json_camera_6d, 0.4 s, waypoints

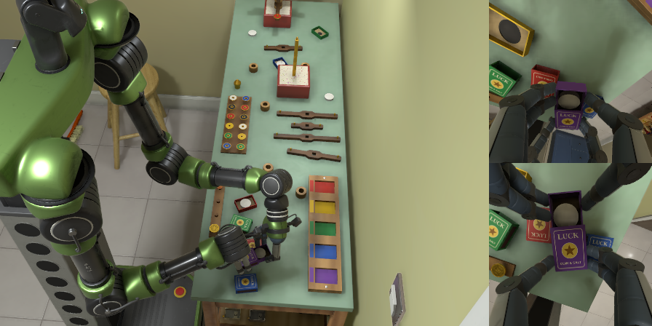R -13 281 1618, 19 57 80, 36 72 -59, 43, tips 0 -30 145, 12 30 147, -12 30 146. L 61 259 1636, -23 68 70, 35 73 -59, 38, tips 0 28 145, 12 -27 147, -12 -28 147. Base. Camera 2259, 0 -63 -77
{"right": {"position": [-0.013, 0.281, 1.618], "rotation": [0.912, -0.404, 0.071, 0.365, 0.718, -0.593], "gripper": 0.043, "thumb": [0.000, -0.030, 0.145], "index": [0.012, 0.030, 0.147], "middle": [-0.012, 0.030, 0.146]}, "left": {"position": [0.061, 0.259, 1.636], "rotation": [0.907, -0.109, 0.408, 0.352, 0.728, -0.589], "gripper": 0.038, "thumb": [0.000, 0.028, 0.145], "index": [0.012, -0.027, 0.147], "middle": [-0.012, -0.028, 0.147]}, "base": [0.000, 0.000, 0.000]}

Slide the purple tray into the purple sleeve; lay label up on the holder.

{"right": {"position": [-0.012, 0.280, 1.619], "rotation": [0.912, -0.404, 0.071, 0.364, 0.718, -0.594], "gripper": 0.028, "thumb": [0.000, -0.021, 0.143], "index": [0.012, 0.023, 0.145], "middle": [-0.012, 0.022, 0.145]}, "left": {"position": [0.054, 0.261, 1.634], "rotation": [0.906, -0.107, 0.410, 0.352, 0.728, -0.588], "gripper": 0.023, "thumb": [0.000, 0.019, 0.143], "index": [0.012, -0.019, 0.145], "middle": [-0.012, -0.019, 0.145]}, "base": [0.000, 0.000, 0.000]}
